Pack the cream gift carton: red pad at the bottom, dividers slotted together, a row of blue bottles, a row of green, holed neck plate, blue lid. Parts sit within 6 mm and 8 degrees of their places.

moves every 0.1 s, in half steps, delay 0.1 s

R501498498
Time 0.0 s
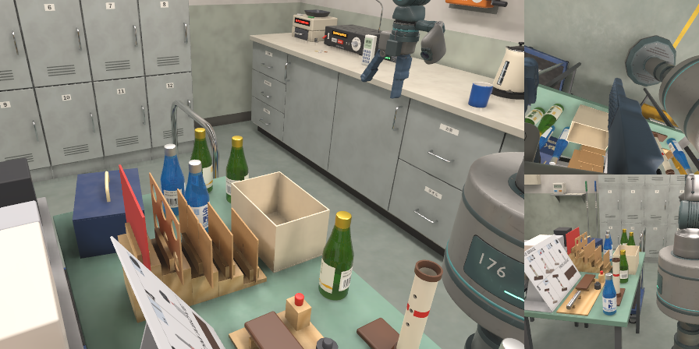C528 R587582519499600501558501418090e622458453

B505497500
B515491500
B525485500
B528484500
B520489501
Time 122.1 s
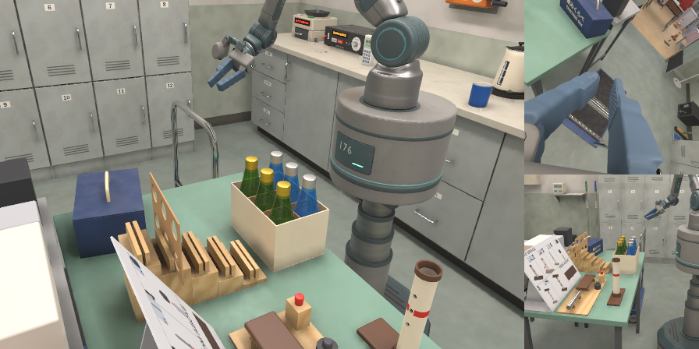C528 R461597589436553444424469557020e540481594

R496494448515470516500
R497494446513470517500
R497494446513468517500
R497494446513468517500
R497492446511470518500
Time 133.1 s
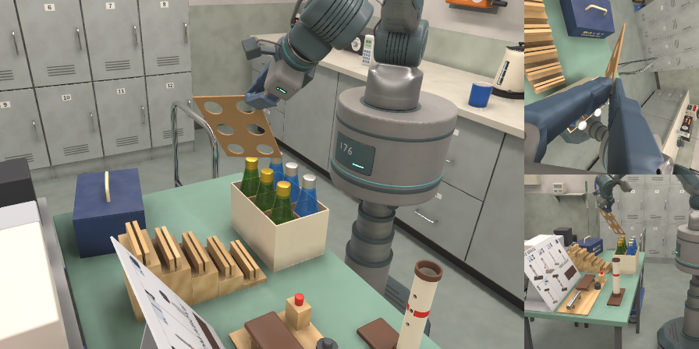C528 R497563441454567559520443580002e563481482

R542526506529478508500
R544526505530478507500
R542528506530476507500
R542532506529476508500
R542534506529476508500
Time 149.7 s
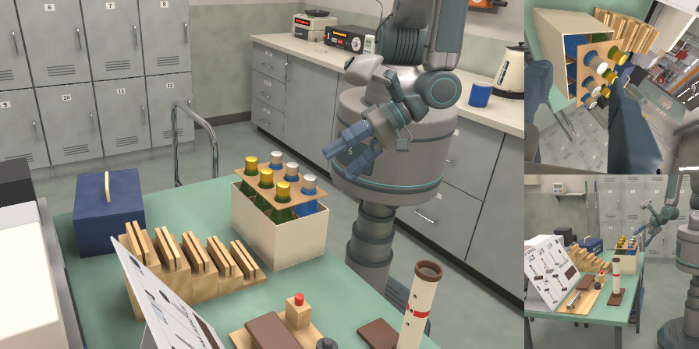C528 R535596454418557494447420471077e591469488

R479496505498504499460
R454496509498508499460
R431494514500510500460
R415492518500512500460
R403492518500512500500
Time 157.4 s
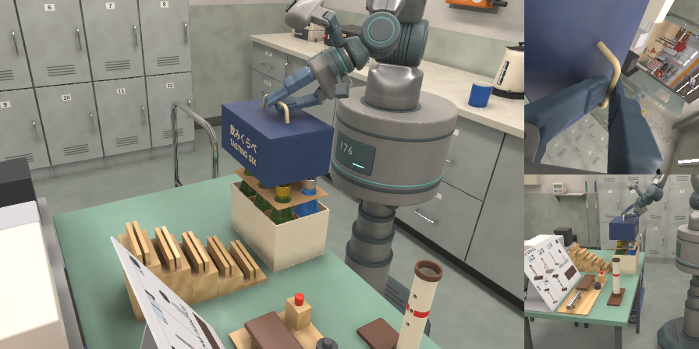C528 R505571464416554495449419473007e581457514

hold
hold
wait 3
R502498504
hold
hold
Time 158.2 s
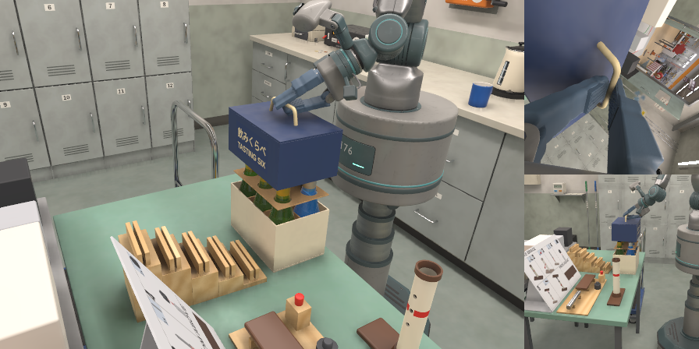C528 R508572463417555494448419473007e582456514

R500496503
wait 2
R499512504500498500500
R498528503
R498544503
R500552503
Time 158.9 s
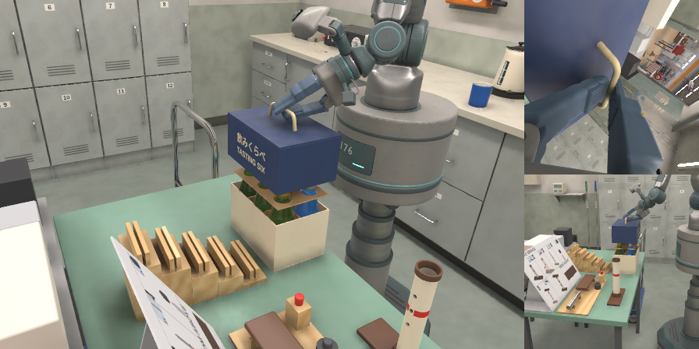C528 R507576464417555493449419472007e581458512

R502556504
R502556504
R500546503
R500532503
R502514504
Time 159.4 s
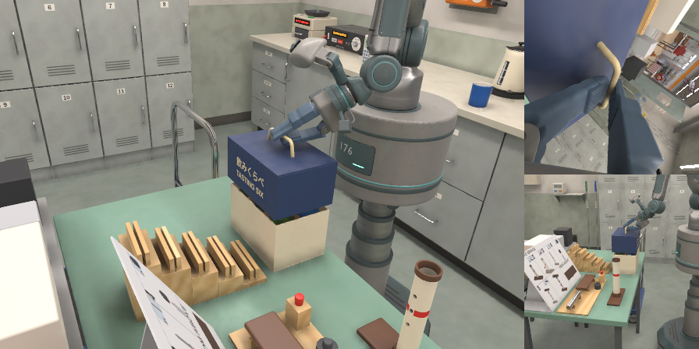C528 R507591463417555493449419472007e575465498

R502502504
hold
hold
R500504500
R500512500498500499500
R502514501
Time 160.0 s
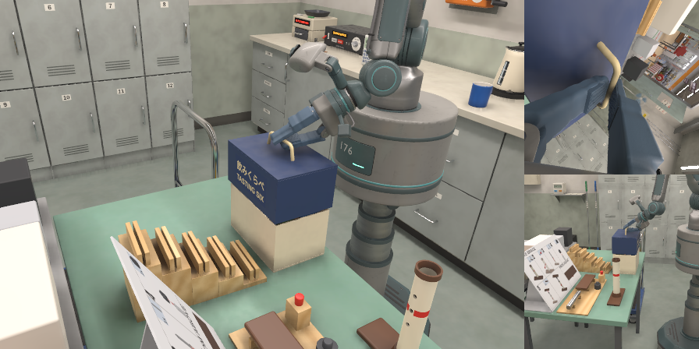C528 R508593464417555493448419472007e574467495

R500514503
R502518504
R500522503
R500524503
R500522503
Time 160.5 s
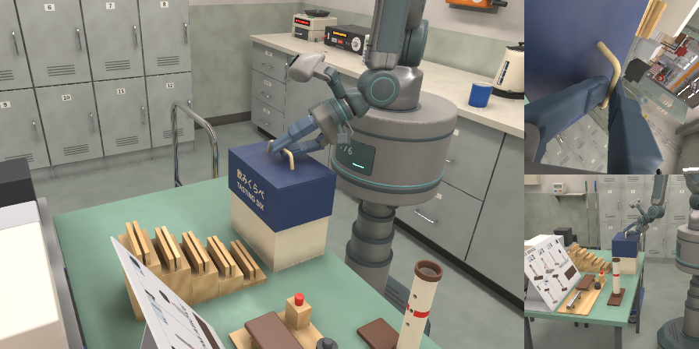C528 R508598463417555493448419473007e571471491

R500512503
hold
R502506504500500497500
hold
R502506504500500497510
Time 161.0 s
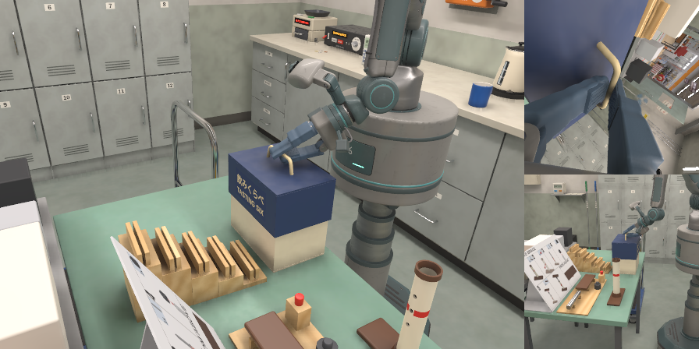C528 R507601463417555493449419473007e570473488

R502506504500500497509
hold
hold
R502504504
R511496505
R521486505
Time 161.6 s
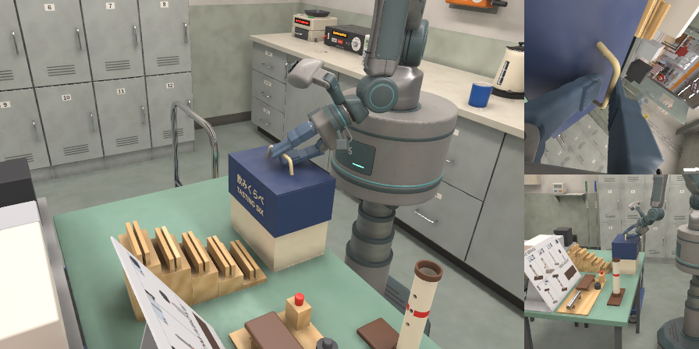C528 R507601463417555493448419473016e570473488

R534474505500500500500
R541468505
R535472506
R524480505
R512490504
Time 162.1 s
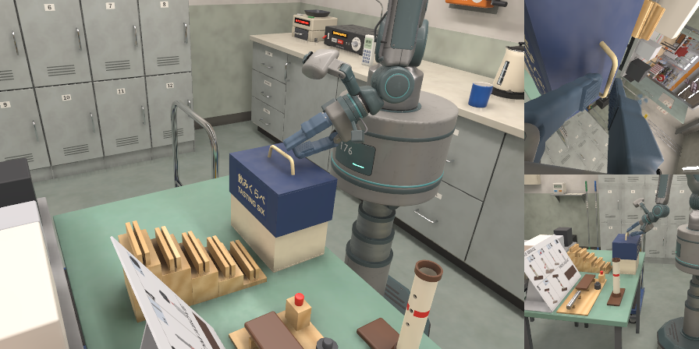C528 R516595464417556493448419473016e578468493

hold
hold
hold
R515488503500500500529
R531476505
R547466507
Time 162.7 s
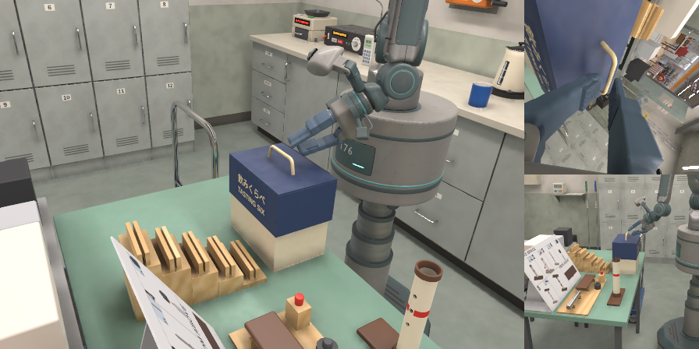C528 R518594464417556493448419473016e580466494

R550462507
R541468505
R528478506
R515488503
hold
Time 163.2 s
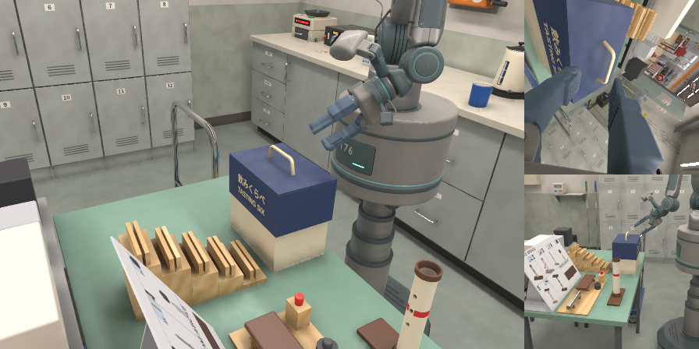C528 R529586465417556493448419472045e588461502

hold
hold
hold
hold
hold
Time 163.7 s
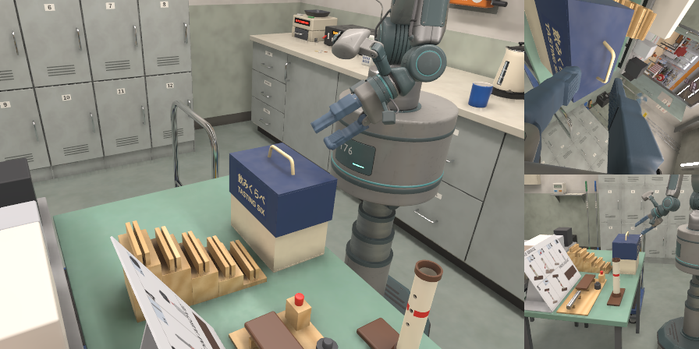C528 R530586465417556493448419473045e589461502

hold
hold
hold
hold
hold
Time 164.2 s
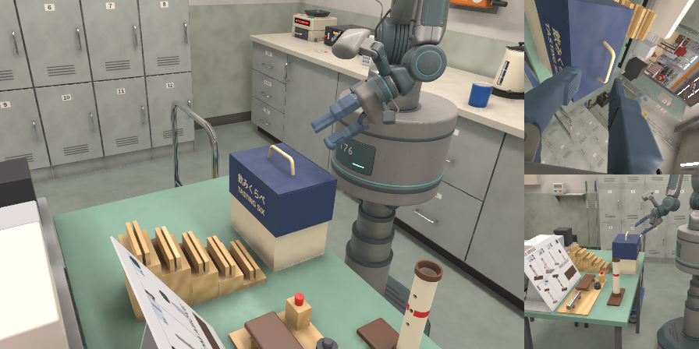C528 R530586465417556493448419473045e589461502

done
